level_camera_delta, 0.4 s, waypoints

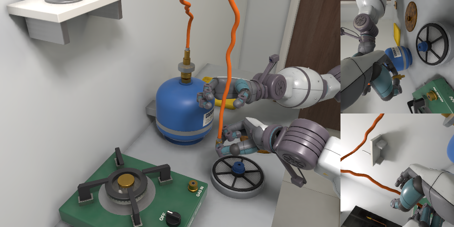R 137 398 662, -27 -14 -95, -96 0 28, 49, tips 21 23 153, 30 92 155, 6 93 155. L 129 529 651, -85 48 21, -25 -1 -97, 2, tips 24 -42 133, 27 -72 135, 8 -56 78. Base. Camera 700, 0 55 83, 100 -1 0

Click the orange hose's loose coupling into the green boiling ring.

R500500500500500500516t500492500i500509499m500506499 L500500500500500500498t503478489i504521487m500500500 B500500500
